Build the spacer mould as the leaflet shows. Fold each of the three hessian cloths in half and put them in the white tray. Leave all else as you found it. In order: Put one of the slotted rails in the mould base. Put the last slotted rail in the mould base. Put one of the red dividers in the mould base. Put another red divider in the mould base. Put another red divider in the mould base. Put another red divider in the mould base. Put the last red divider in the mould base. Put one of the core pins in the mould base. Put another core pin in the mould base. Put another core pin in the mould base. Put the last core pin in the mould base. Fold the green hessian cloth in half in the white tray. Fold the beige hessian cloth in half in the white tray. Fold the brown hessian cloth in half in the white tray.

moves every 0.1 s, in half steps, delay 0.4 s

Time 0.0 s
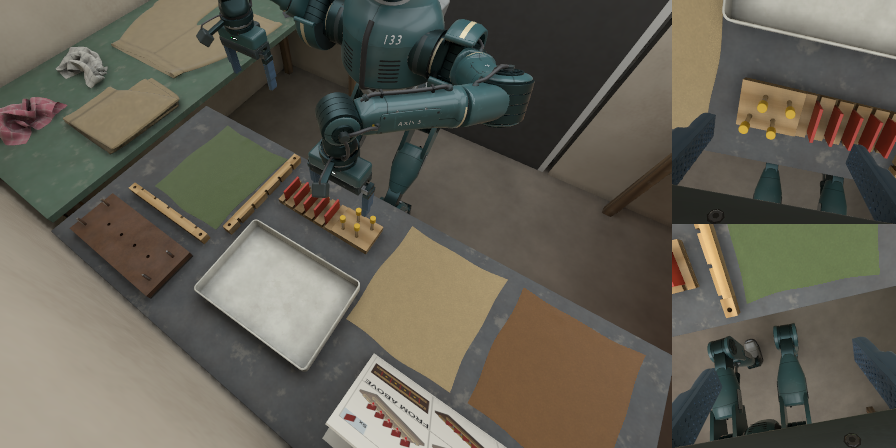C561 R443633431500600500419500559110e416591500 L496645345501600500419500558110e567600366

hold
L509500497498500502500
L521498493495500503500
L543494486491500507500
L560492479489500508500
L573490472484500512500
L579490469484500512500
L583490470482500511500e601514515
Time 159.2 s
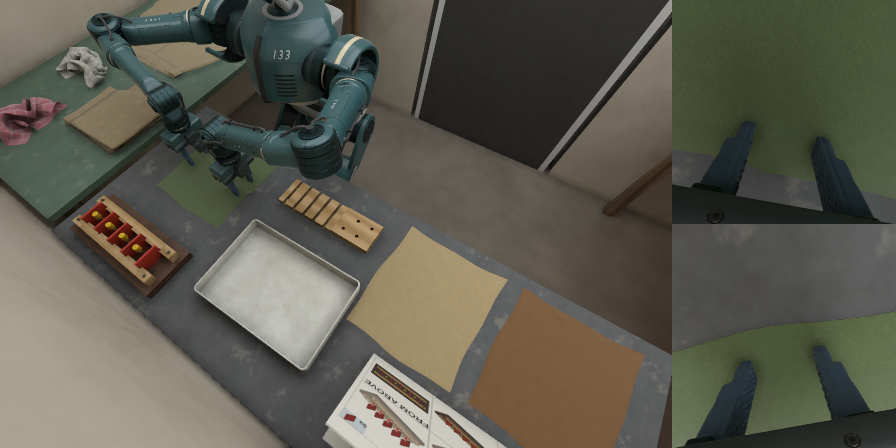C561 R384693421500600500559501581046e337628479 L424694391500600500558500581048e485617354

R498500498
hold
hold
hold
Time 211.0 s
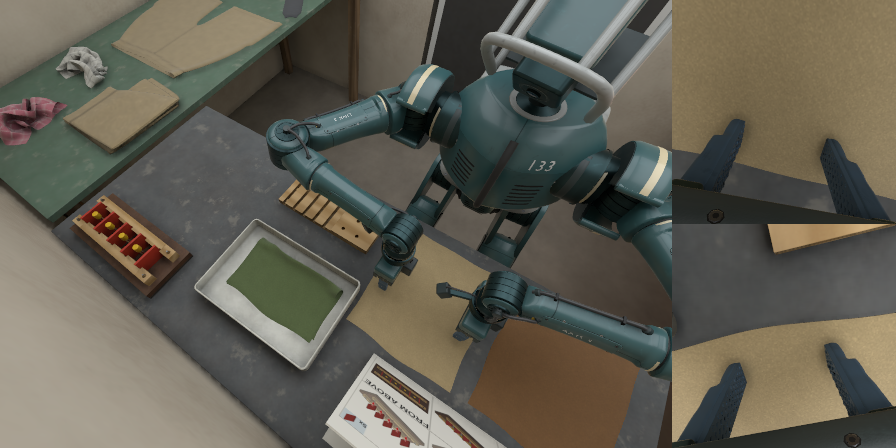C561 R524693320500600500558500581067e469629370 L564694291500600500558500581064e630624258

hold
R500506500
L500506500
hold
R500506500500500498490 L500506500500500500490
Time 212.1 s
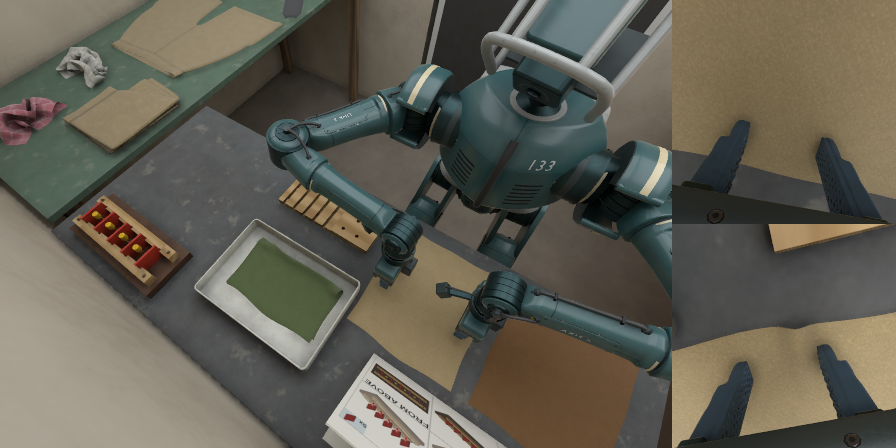C561 R524693320500600499558501581051e469629370 L564694291500600500559500581055e630624258

R500508500500500500490 L500506498500500500490
R500508502502500500490 L500508498500500500490
R500506502502500500490 L500508498500500500490
R498506500500500500490 L500506500500500500490
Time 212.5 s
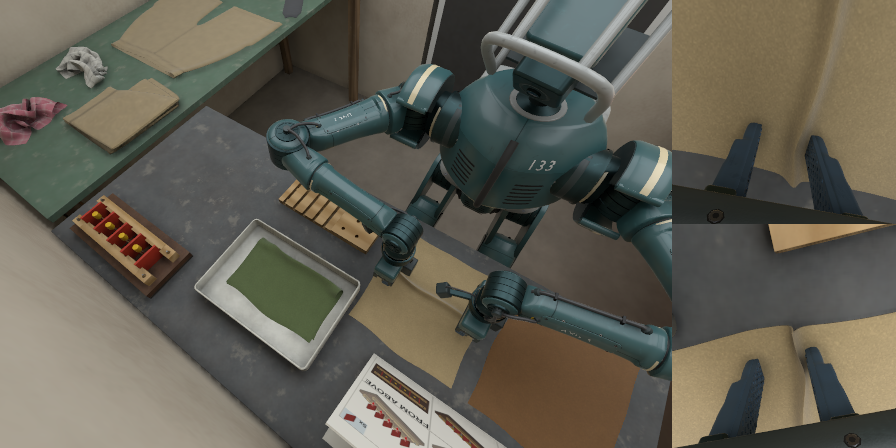C561 R524693320500600500558500581033e469629370 L564694291500600500559500581036e630624258

R500508500500500500491 L500506498500500500490
R500508502500500498493 L500508498500500500491
L498508498500498500495
R498506502 L499506496
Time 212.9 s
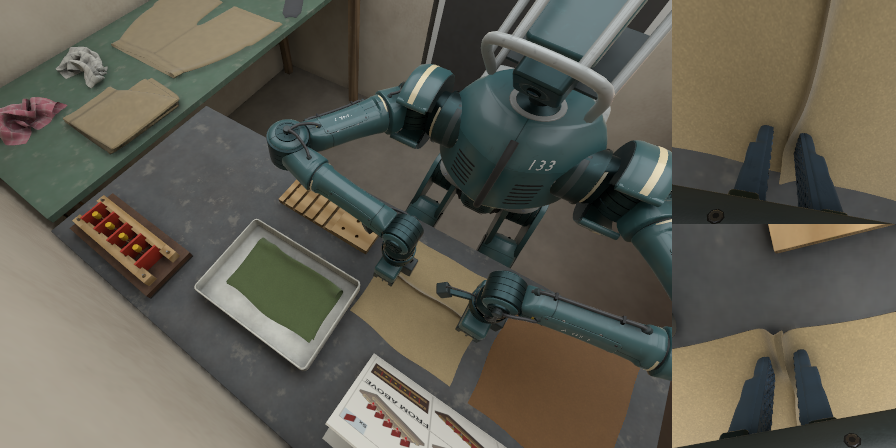C561 R524693320499600500558500581014e469629370 L564694291500600500559500581018e630624258

R498508502502502500495
hold
R498508502502500500500
L499508496
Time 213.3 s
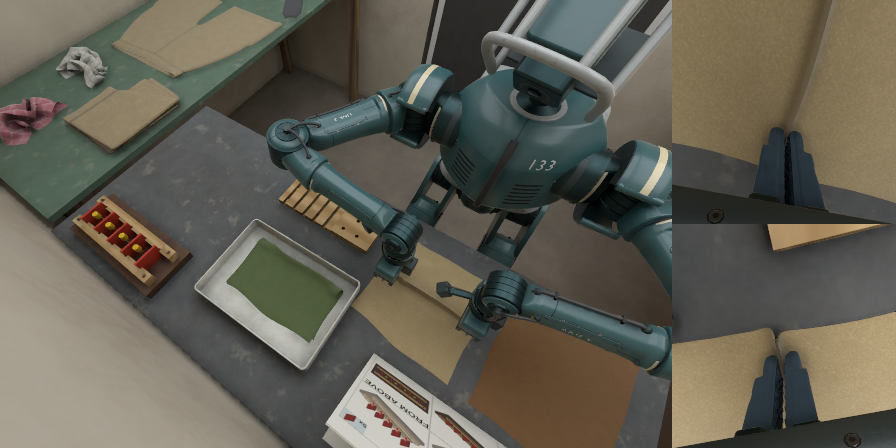C561 R524693320500600499558501582005e469629371 L564694292500600500558499581003e630624258

hold
L499506496
hold
hold
L499508496
hold
L499506496
hold
hold
L499508496
hold
hold
L499506496
hold
hold
L499508496
hold
L499506496
hold
hold
L499508496
hold
hold
L499506496
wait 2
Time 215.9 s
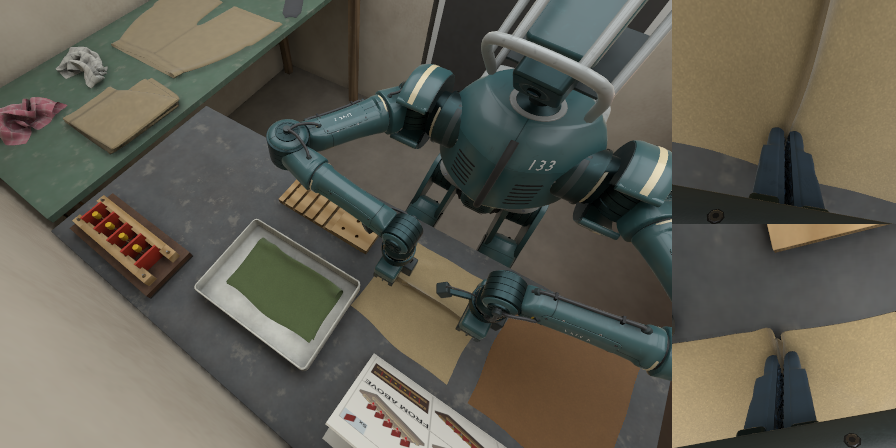C561 R524693320500600499558500581003e469629370 L564694291500600500558499581003e630624258

L499508496
hold
hold
L499506496
hold
hold
L499508496
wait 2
R498500502 L499500496
R498492502 L499494496
R498480500 L498480498
R500470500 L500468500
R500464500 L500462500
R500462500 L502462500
R498460500 L500460500
R498460500 L500460500
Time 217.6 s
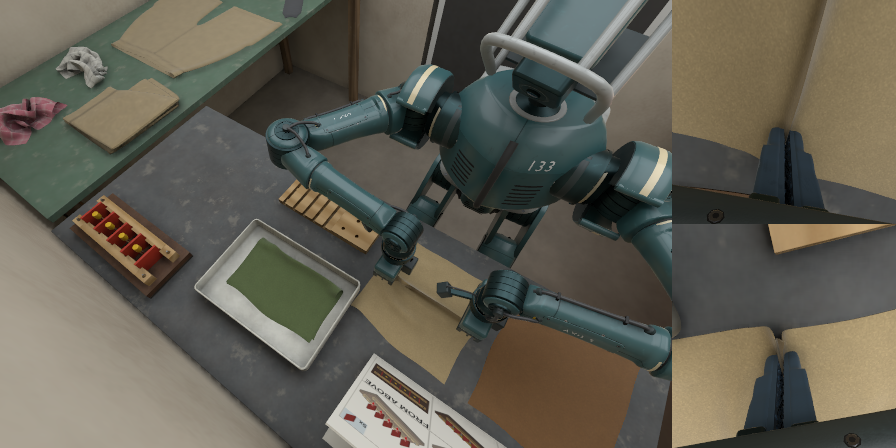C561 R524690320500600500558500581003e469629371 L564691291500600500558500581002e630623258

R500460500 L500460500500502500500
R500460500 L500460500
R500460500 L500460500
R498460500 L500460500e503474507
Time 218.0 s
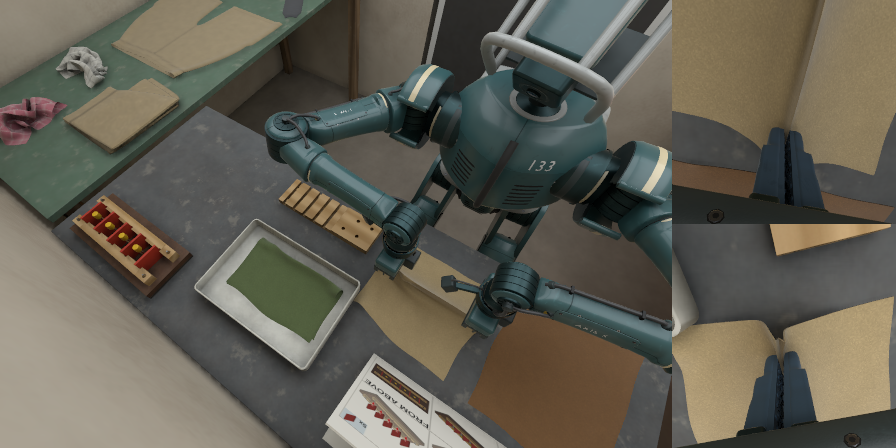C561 R524681320500600500558500581003e469624371 L564682291500600500558500582002e632619259

R500460500 L500460500
R500460500 L500460500
R500460500 L502460500
R500462500 L502460500
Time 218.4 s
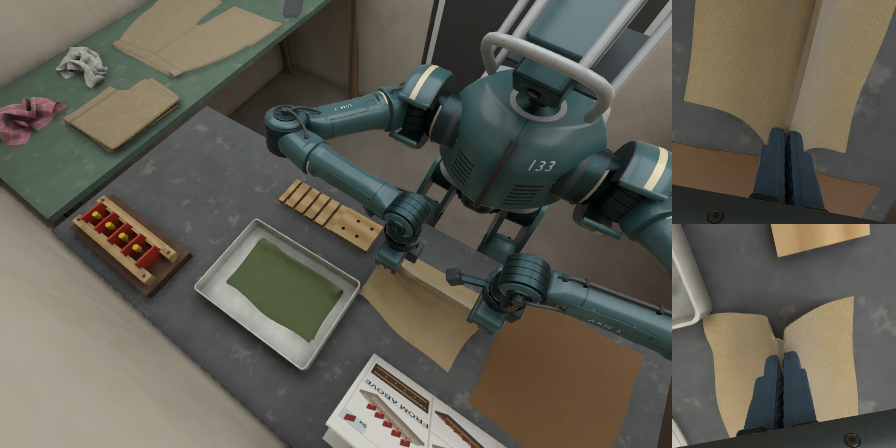C561 R524674320500600500558500581003e469621372 L564675291500600500559500581002e632616260

R500460500 L500460500
R498460500e508474501 L500462500
R498460498 L500462500
R500460500 L500460500
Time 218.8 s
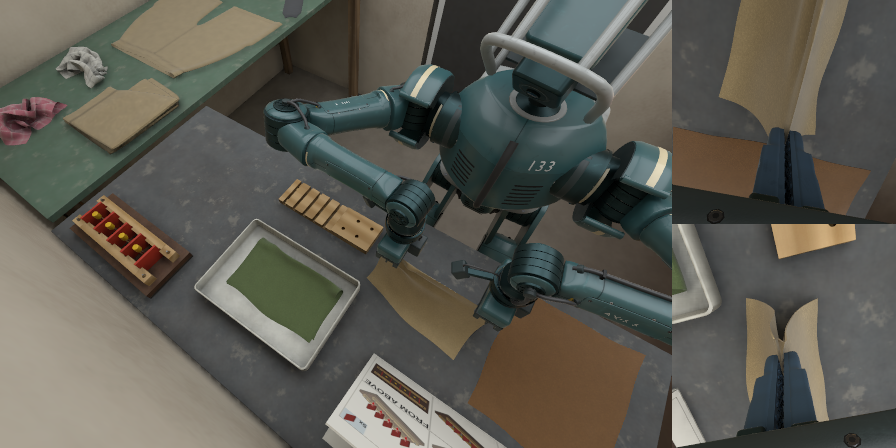C561 R524665320500600500558500581003e470617372 L564666291500600500559500581002e633612261

R500460500 L500460500
R500462500 L500460500
R500466500502500502500 L500464500
R500470500 L500470500
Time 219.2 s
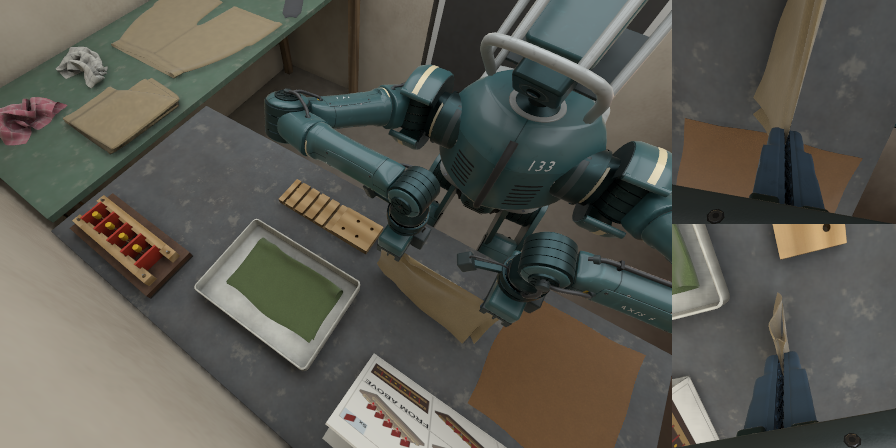C561 R524657320500600500558500581003e471612373 L564658291500600500559500581002e633608262

R498478500 L500480500e503484507
R500486500 L500486498498500500500e503486505
R500494500
hold
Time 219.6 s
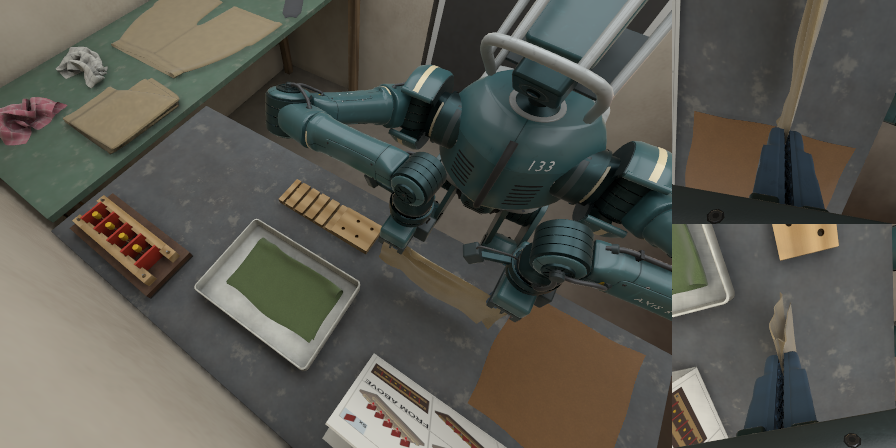C561 R524649320500600501558500581003e472609373 L564650291500600500559500581002e633605263

hold
hold
R500500500
hold
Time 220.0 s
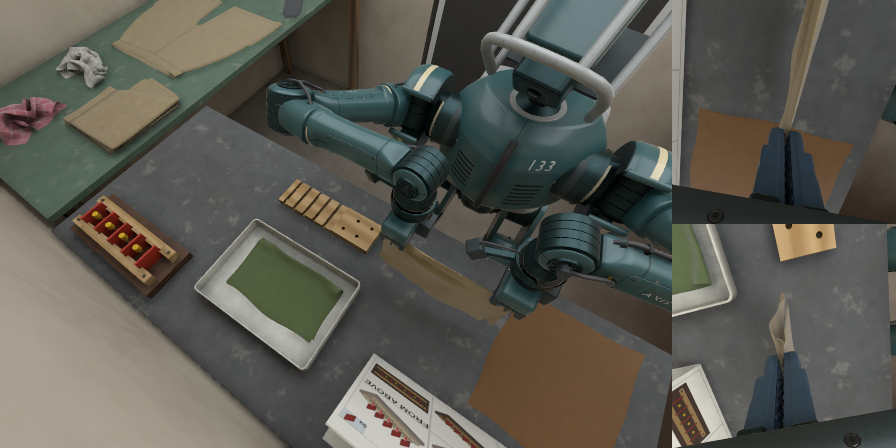C561 R524646320500600501558500581003e473607372 L564647291500600499559501581002e633603264

hold
hold
hold
hold
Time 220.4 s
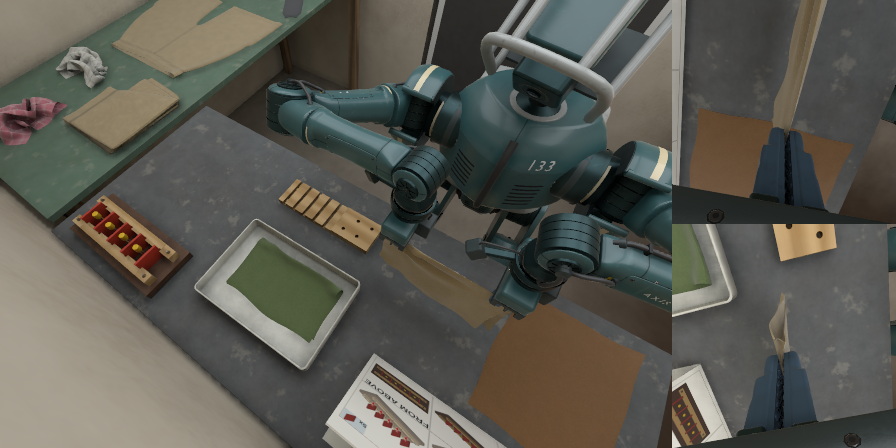C561 R524646320500600501558500581003e473607372 L564647291500600499559500581002e633603264

hold
hold
hold
hold
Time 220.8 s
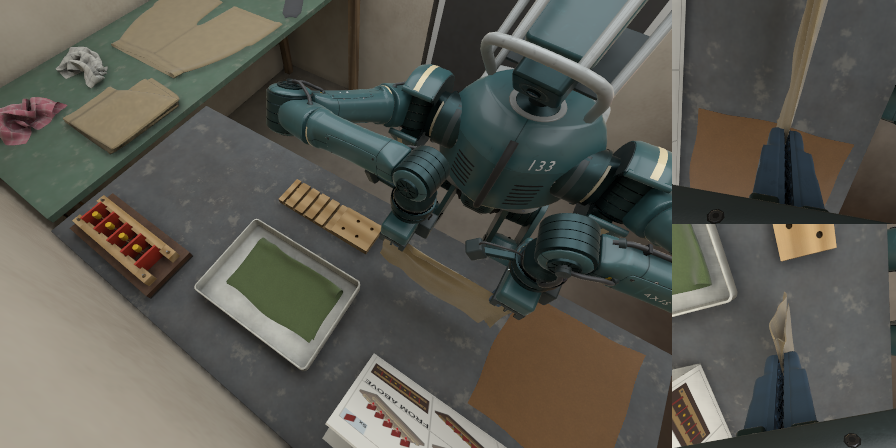C561 R524646320500600501558500581003e473607372 L564647291500600499559500581002e633603264

hold
hold
hold
hold
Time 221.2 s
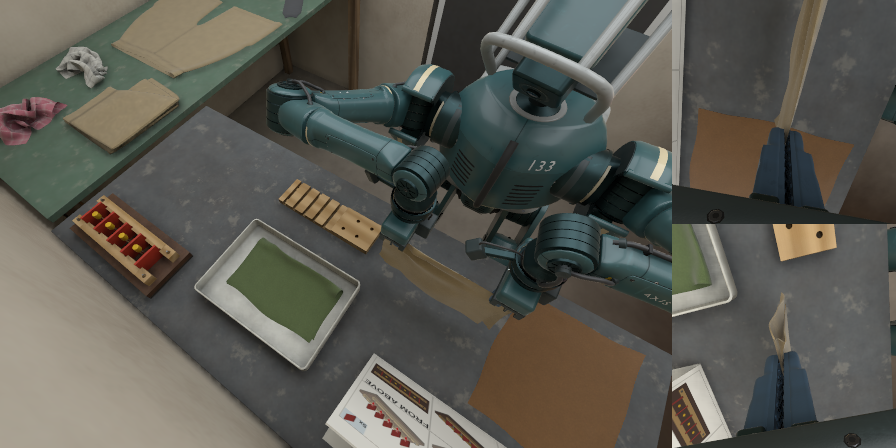C561 R524646320500600501558500581003e473607372 L564647291500600499559500581002e633603264

hold
hold
hold
hold
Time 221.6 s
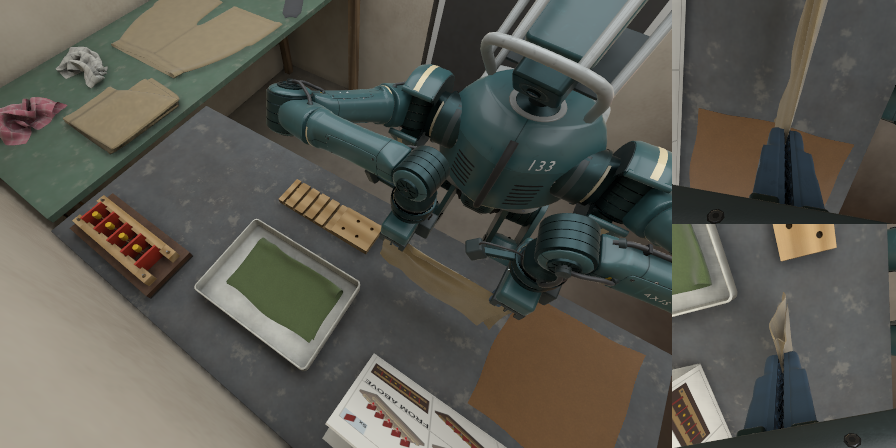C561 R524646320500600501558500581003e473607372 L564647291500600499559500581002e633603264

hold
hold
hold
hold
B500499500
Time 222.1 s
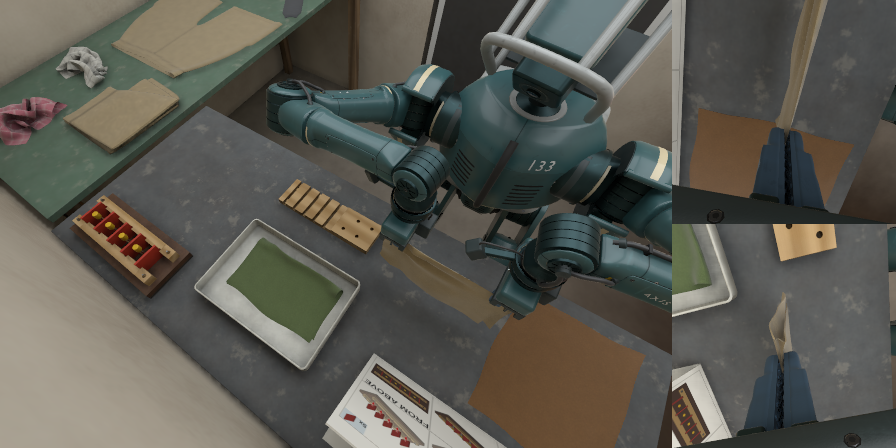C561 R524646320500600501558500581003e473607372 L564647291500600499559500581002e633603264

B500496500
B500491500
B500486500
B500482500
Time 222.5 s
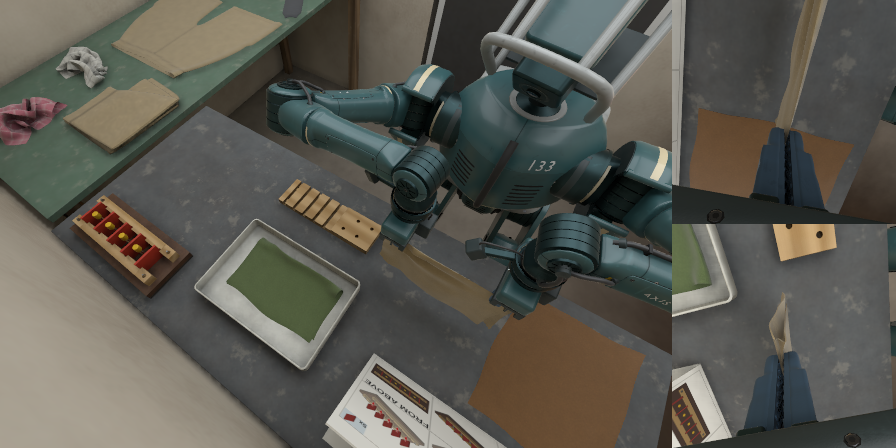C561 R524646320500600501558500581003e473607372 L564647291500600499559500581002e633603264

B500479500
B501475500
B501472500
B501468500
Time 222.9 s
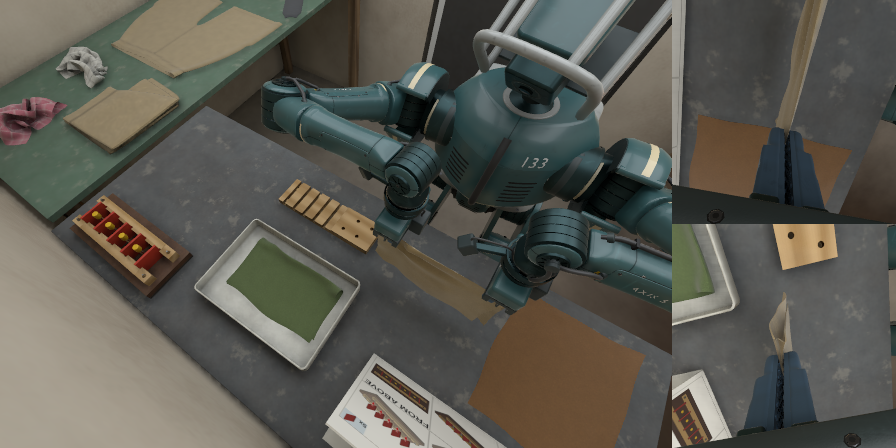C561 R520646323499600501558500581003e470607374 L561647293500600499559500581002e631603266

B500466500
B500464500
B500462500
B501461501
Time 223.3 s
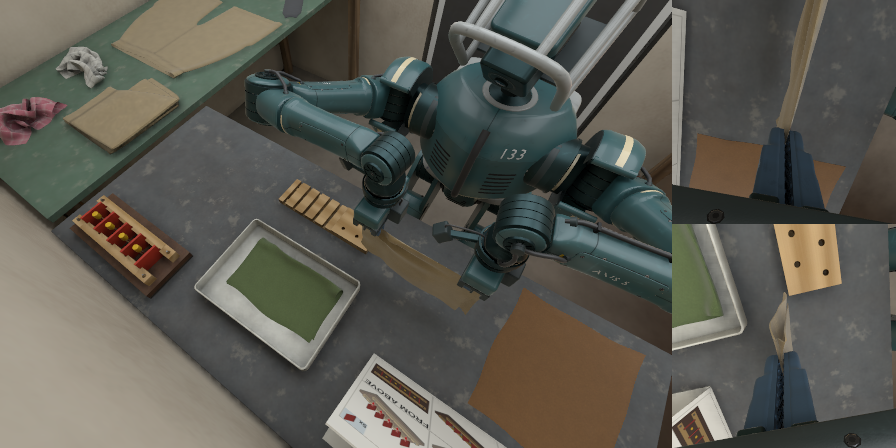C561 R511647328500600501558500581003e462607380 L552647299500600499559500581002e622603271

B501460501
B501460500
B500461500
B500462500
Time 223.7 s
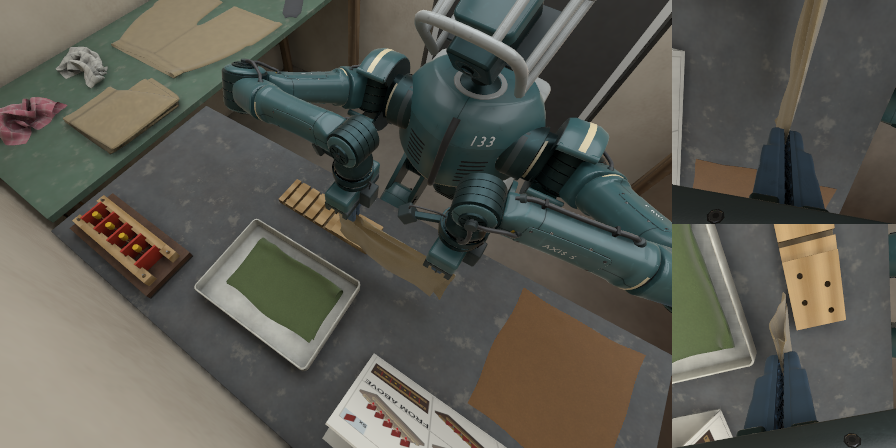C561 R497646338500600501558500581003e446607391 L538647309500600499559501581002e607603282

B501463500
B501464500
B501467500
B500470500
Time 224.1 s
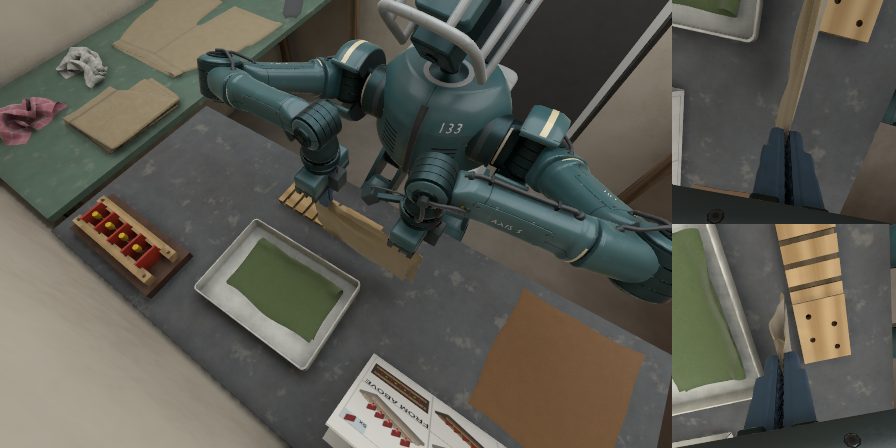C561 R485647347500600501558500581003e436607398 L526647317500600499558500581002e597603289

B500473500
B500476500
B500480500
B500485500
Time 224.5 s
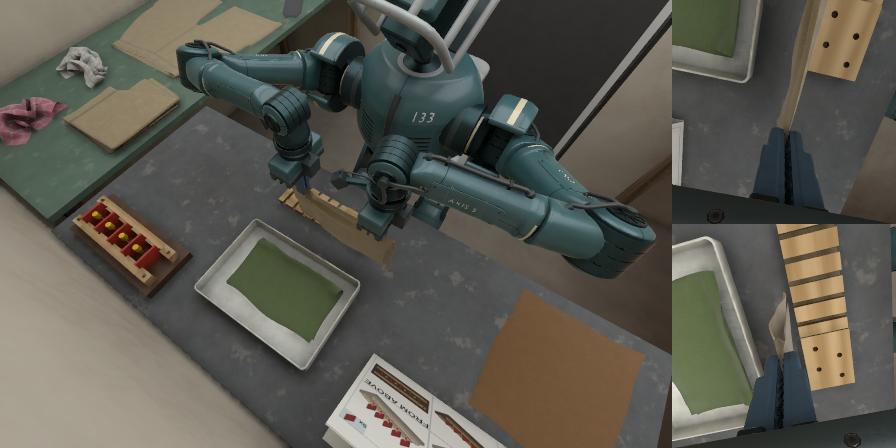C561 R473646355500600501558500581003e424607406 L514647326500600499559500581002e584603298

B500489500
B501493500
hold
hold
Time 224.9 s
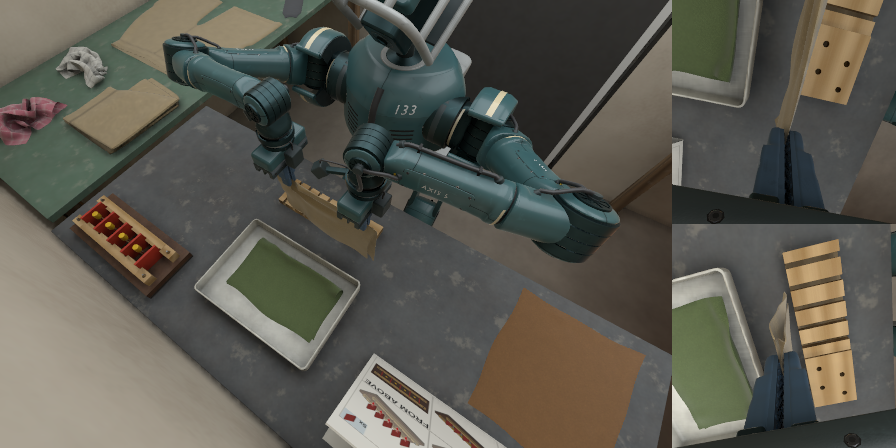C561 R466647360500600501558500581003e415607412 L506647331500600499559500581002e576603304

hold
hold
hold
hold
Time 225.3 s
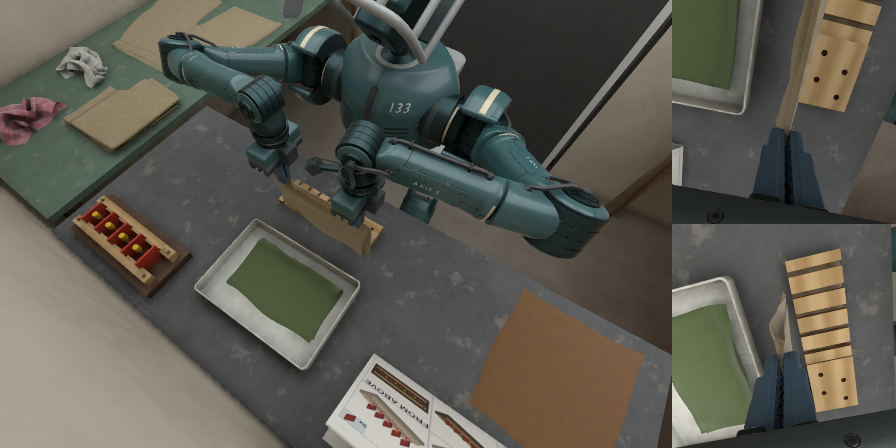C561 R464647361500600501558500581003e413607414 L504647332500600499559500581002e573603305

hold
R493498495 L493498495
R486496488498500502500 L486496488498500502500
R477496476496500501500 L477494478
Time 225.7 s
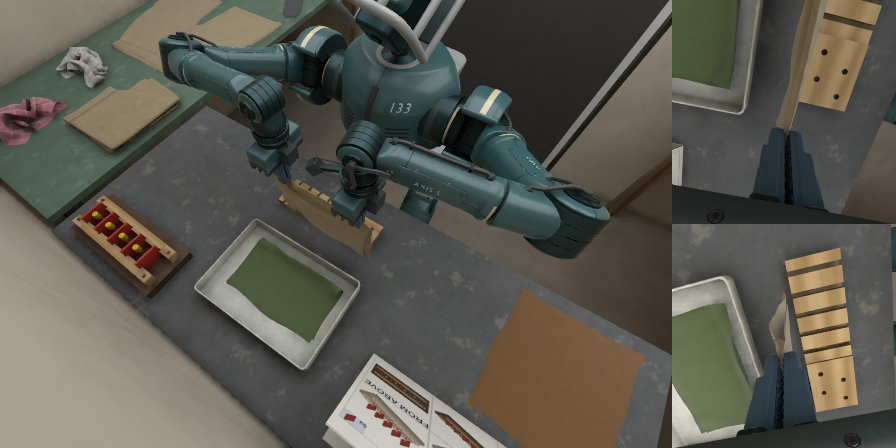C561 R464646361500600501558500581003e413607414 L504647332500600499559500581002e573603305

R472496470493500503500 L472494470495500503500
R467496463493500503500 L467496463495500503500
R465498460493500503500 L465498460495500503500
R466500457495500503500 L466498458495500505500
R468500455495500505500 L468500457493500505500
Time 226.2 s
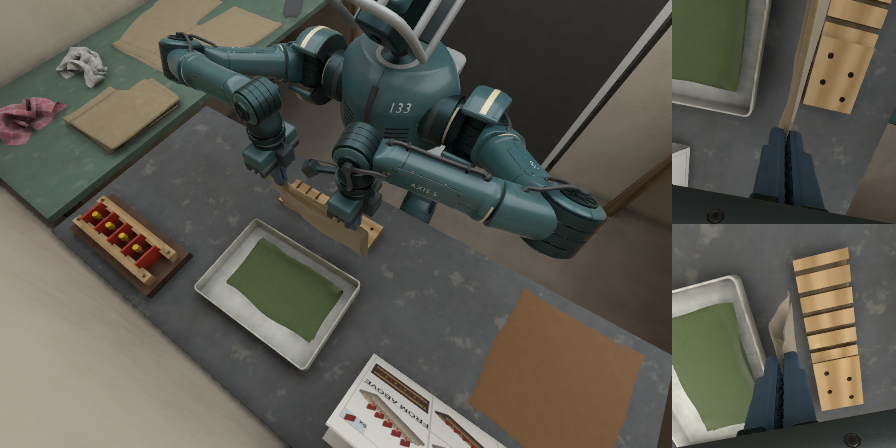C561 R461646359499600499558501581003e413607414 L502647330499600499558502581002e572603305

R468500455493500505500 L468502455493500503500e486498502
R468502457493500505500 L468502455495500503500
R468502457493500503500 L468500455495500505500
R468502455493500503500 L468502457493500505500
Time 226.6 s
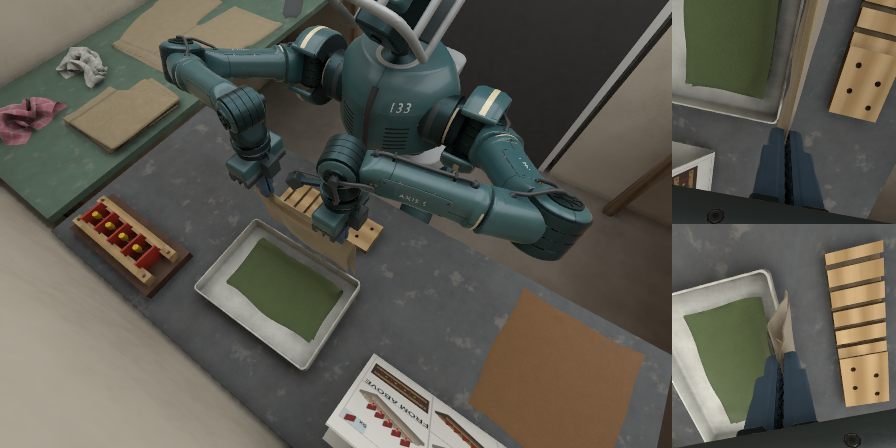C561 R454645351497600495558505581003e413608412 L495646322497600495558506581002e568604305

R468502455495500505500 L468502457
R468502455495500505500 L468500457495500503500
R468500455493500505500 L468500455495500505500
R468500455493500503500 L468502455493500505500
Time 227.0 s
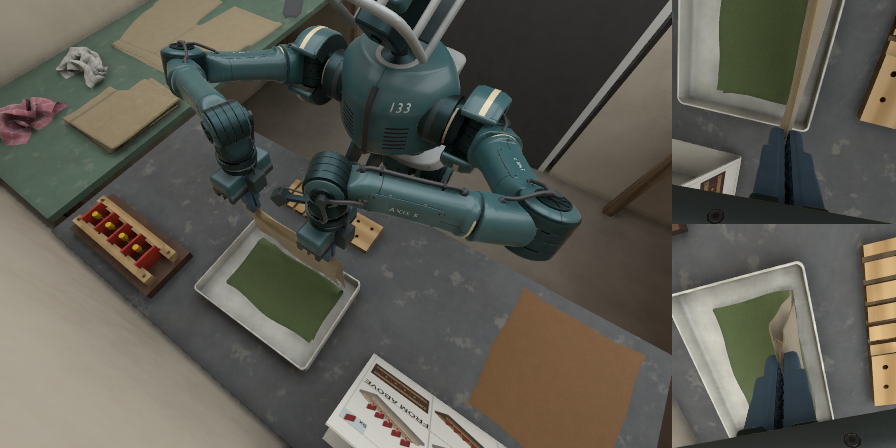C561 R448646342494599492558510581003e414609409 L488646312494600492558510581002e565604305

R466502455493500503500 L466502455493500503500e477498507
R466504455493500505500 L466502455493498503500
R468506457 L468502457493500505500
R470506457495500505500 L470506457495500505500
